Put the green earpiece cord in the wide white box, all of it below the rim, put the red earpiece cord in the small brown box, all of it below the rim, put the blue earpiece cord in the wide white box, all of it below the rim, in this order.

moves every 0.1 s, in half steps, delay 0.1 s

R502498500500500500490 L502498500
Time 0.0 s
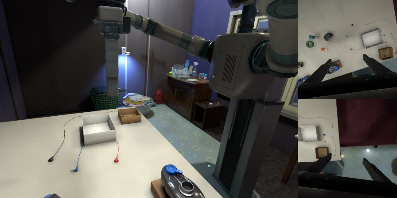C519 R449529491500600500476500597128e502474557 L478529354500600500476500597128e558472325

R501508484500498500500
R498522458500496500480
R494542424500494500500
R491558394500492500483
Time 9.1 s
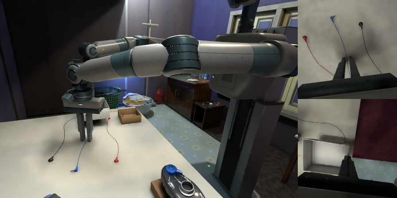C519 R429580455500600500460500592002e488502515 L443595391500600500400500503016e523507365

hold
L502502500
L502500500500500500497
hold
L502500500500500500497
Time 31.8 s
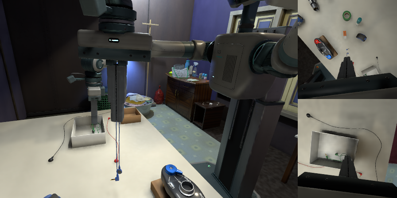C519 R444589416497600498464501593001e492507488 L486540332500600500400500503001e570476314

hold
hold
hold
hold
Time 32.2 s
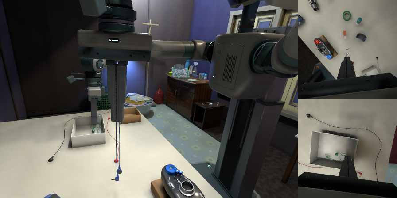C519 R444589416497600498464501593001e492507488 L486540332500600500400500503001e570476314

hold
hold
hold
hold
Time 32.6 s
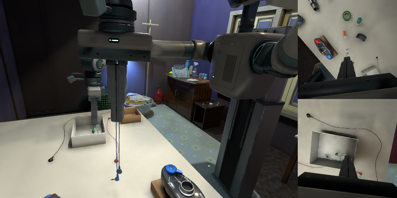C519 R444589416497600498464501593001e492507488 L486540332500600500400500503001e570476314

R502498502500500500513
hold
hold
hold
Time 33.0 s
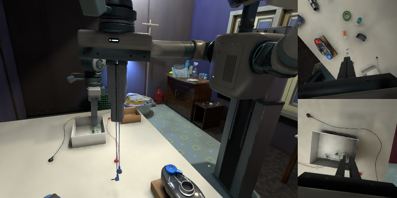C519 R444589416498600498464501593014e492507488 L486540332500600500400500503001e570476314

R502494502
R502486502
R502470502
R502446504
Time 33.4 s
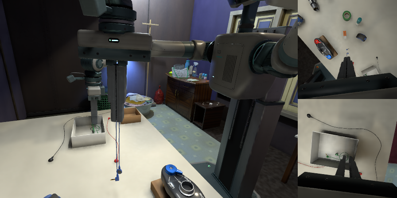C519 R444588416498600498464501593014e492507488 L486540332500600500400500503001e570476314

R510430497500512500500
R523422487500532500500
R541434474500556498500
R552462463500576496500
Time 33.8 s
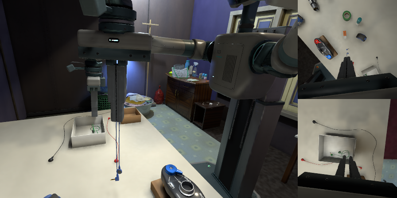C519 R446577414497600498474501597014e493501488 L486540332500600500400500503001e570476314

R560488457500586496500
R562502455500592496500
R564506455500594498500
R564508455500594498500e514496457
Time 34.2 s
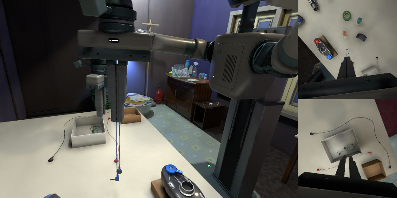C519 R455575407499600499525501597014e494497484 L486540332500600500400500503001e570476314

R562508457500588498503e516492459
R554506463500578498500
R543504472500560498500
R525500485500536498500
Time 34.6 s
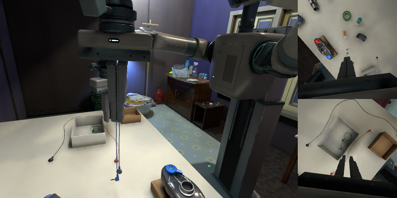C519 R465576399499600500569500572017e496495478 L486540332500600500400500503001e570476314

hold
hold
R502498504498500500500
hold
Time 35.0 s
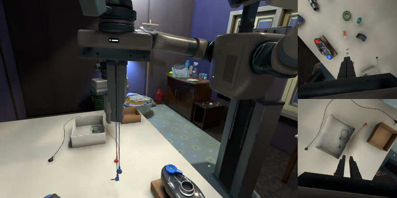C519 R467576398500600500577500564017e497494476 L486540332500600500400500503001e570476314

hold
hold
R506522506500504500497
R510548509500508500500
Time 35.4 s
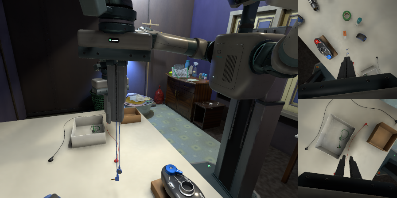C519 R467576398500600500577500564017e497494477 L486540332500600500400500503001e570476314

R510570509500508500500
R506574508
R502564504
R500548500
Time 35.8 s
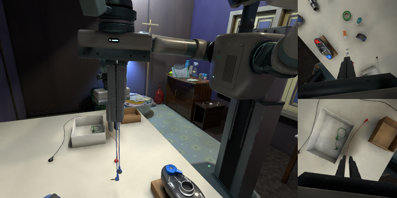C519 R469588399500600500579500561014e496500478 L486540332500600500400500503001e570476314

R500534500
R500526500
R500516502
R500506502500500502497
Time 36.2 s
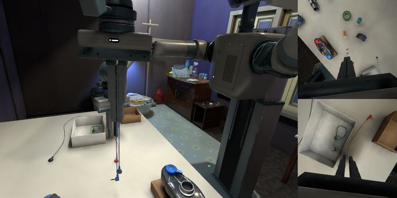C519 R468595399500600500579500561014e496505476 L486540332500600500400500503001e570476314

hold
R502498504500500500497
hold
R500500504500500500497
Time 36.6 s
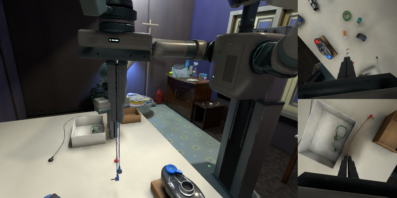C519 R468595399500600500579500561005e497505476 L486540332500600500400500503001e570476314

hold
R502496502
R502478502
R502452502
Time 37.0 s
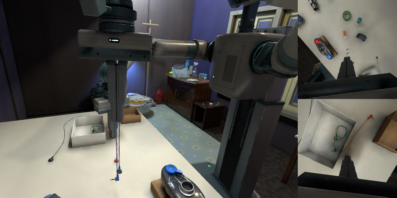C519 R468595399500600500579500561000e496505476 L486540332500600500400500503001e570476314

R502422502
R502404502
R502394502
R502394502
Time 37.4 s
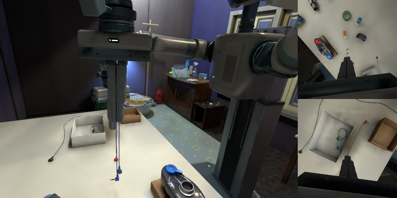C519 R468582399499600500579500561000e496499477 L486540332500600500400500503001e570476314

R502404502
R502420504
R502438504500496500500
R502450502500490500500
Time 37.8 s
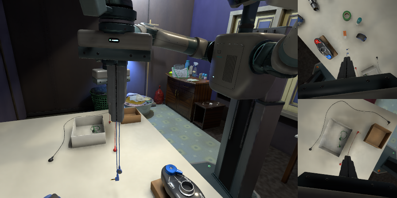C519 R468567399500600500579500561000e497490478 L486540332500600500400500503001e570476314

R502458502500486500500
R502462502500482500500
R502462502500482500500
R502462504500482500500
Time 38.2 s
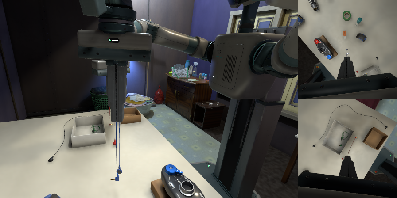C519 R468559398499600500573500568000e498486479 L486540332500600500400500503001e570476314

R502462504500482500500
R502462504500480500500
R502460502500480500500
R502458502500480500500
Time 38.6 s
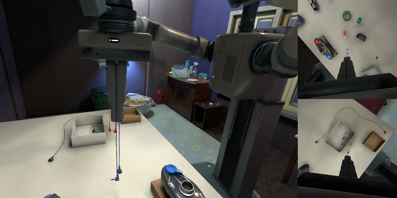C519 R468553399500600500565500576000e499483479 L486540332500600500400500503001e570476314

R502448502500478500500
R504436506500472500500
R507424522500460500500e509462510
R512422543500450500500
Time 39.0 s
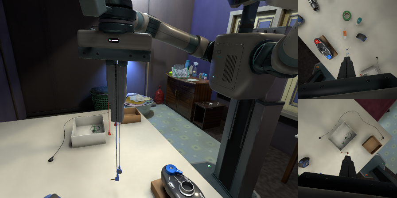C519 R468546399500600500555500583000e500479478 L486540332500600500400500503001e570476314

R518440573500446500500
R525464595500448498500
R527486607502454498500
R528498611502456498500
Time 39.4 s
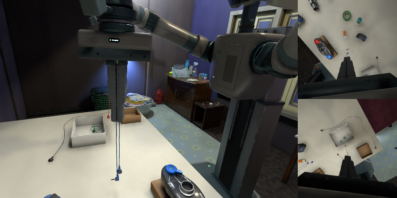C519 R471535411499600500524500597000e498472490 L486540332500600500400500503001e570477314

R528504611502458498500
R530504609500458498500
R529504603500460498500
R525504597502464498500e497508590
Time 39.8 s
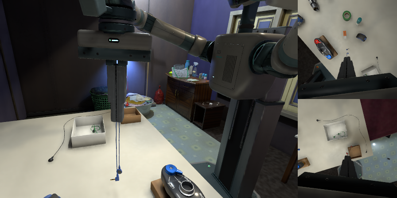C519 R476535429499600500499500600000e495472510 L486540332500600500400500503001e570477314

R520504579502470500500e500506570
R515502561502478500500e503502556
R512500537500486498500
hold
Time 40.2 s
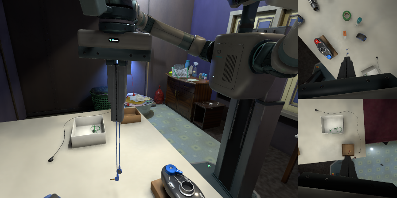C519 R478536442499600500482500598000e495472525 L486540332500600500400500503001e570477314

hold
R502500502502500500500
hold
hold
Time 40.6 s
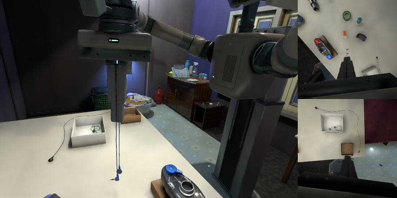C519 R479536443500600500480500598000e495472527 L486540332500600500400500503001e570477314

hold
hold
hold
hold
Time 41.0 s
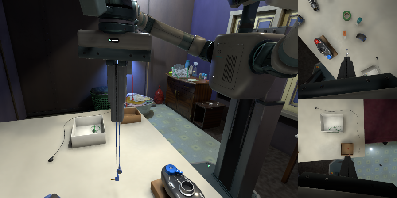C519 R479536443500600501480499598000e495472527 L486540332500600500400500503001e570477314

hold
hold
hold
hold
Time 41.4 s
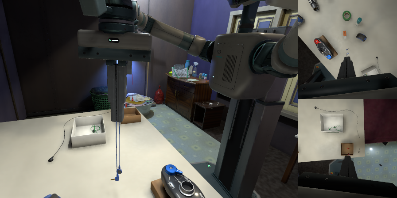C519 R479536443500600501480499598000e495472527 L486540332500600500400500503001e570477314

hold
hold
hold
hold
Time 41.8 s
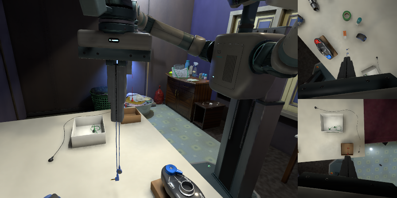C519 R479536443500600501480499598000e495472526 L486540332500600500400500503001e570477314

hold
hold
hold
hold
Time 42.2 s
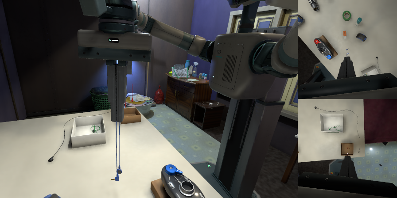C519 R479536443500600501480499598000e495472526 L486540332500600500400500503001e570477314

hold
hold
hold
hold
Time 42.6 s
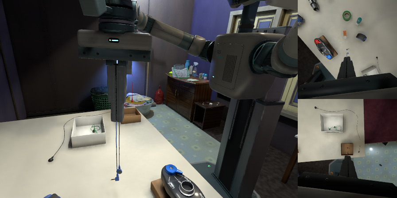C519 R479536443500600501480499598000e495472526 L486540332500600500400500503001e570477314

R502520504
R502542504
R502562504
R502568502498500500500
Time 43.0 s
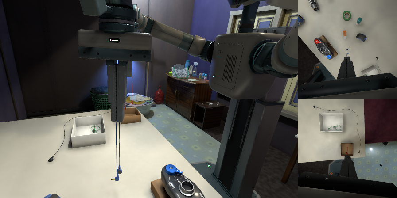C519 R479540443500600501480499598000e494474527 L486540332500600500400500503001e570477314

R502566502
R504560502498506500500
R504550504500538500500
R502542504500574500500e498508498
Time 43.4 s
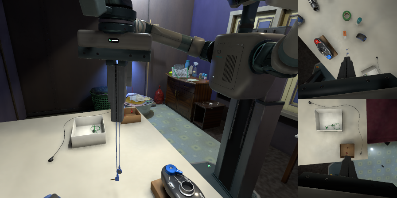C519 R479552443500600500482500598000e492480527 L486540332500600500400500503001e570477314

R500536502500602502500
R502534502498612502500
R502536502498614502500
R502536502498614500500
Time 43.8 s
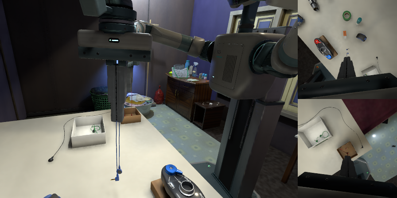C519 R479559443499600500540500592000e492481527 L486540332500600500400500503001e570477314

R502536502498614500500e498506492
R502536502498614500500e500500492
R502534502498614500500
R502534504498616500500
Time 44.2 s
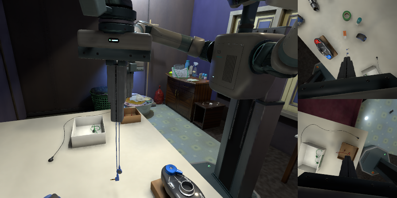C519 R479566443500600500589500546000e492482526 L486540332500600500400500503001e570477314

R502534504500616500500
R500536502500614500500
R500536502500614500500e497504486
R502536502498614502500
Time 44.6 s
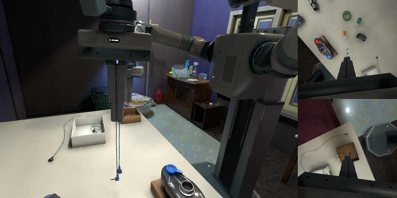C519 R479572444500600500598500478000e492482525 L486540332500600500400500503001e570477314

R502534502498614502500
R502534502498614502500
R500536502498614500500e497508484
R500536502500614500500e497508484
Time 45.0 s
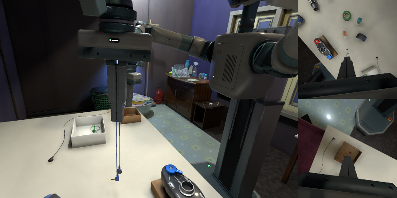C519 R479578443499600500562500421000e491483523 L486540332500600500400500503001e570476314

R500536502500616500500e499502482
R502532502500608500500e497508484
R502522502498576502500e497508488
R502510504498540500500e498508494
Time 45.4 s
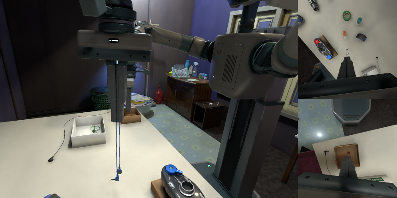C519 R479585443500600500500500400000e491483521 L486540332500600500400500503001e570477314

hold
R502498504500504500500
hold
R502498502
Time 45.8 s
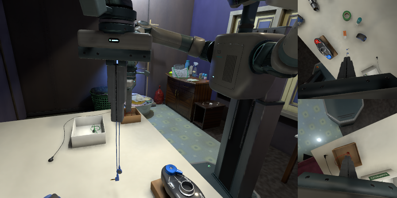C519 R479586444500600500489500401000e491483521 L486540332500600500400500503001e570477314

hold
R498500492500506500500
R493500476500516500500
R488502463500526500500
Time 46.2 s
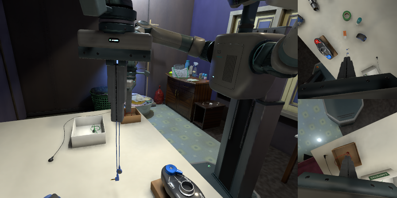C519 R479586443500600500487500401000e491483520 L486540332500600500400500503001e570477314

R484506459500532500500
R488512467500534500500
R493518482498536500500
R498520494498536500500
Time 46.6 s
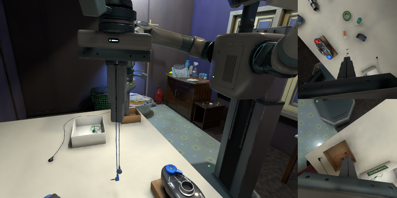C519 R476587436500600501469501405000e491485513 L486540331500600500400500503001e570477314

R500516502498534500500
R499508514500534502500
R492502536500534502500
R491498555500534500500
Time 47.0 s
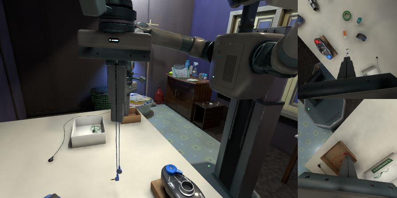C519 R476590437500600500450500414000e491486512 L486540332500600500400500503001e570476314

R497498560500534500500
R513500553500534500500
R528500543500534500500
R539498524500534500500e505482514
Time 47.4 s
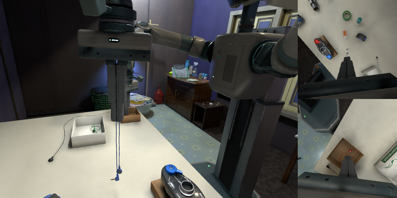C519 R476590446500600500433500426000e491484520 L486540332500600500400500503001e570476314

R544498508500534500500e504482498
R543498488500534498500e503486478
R535498470500534498500e500494464
R518498461500534498500
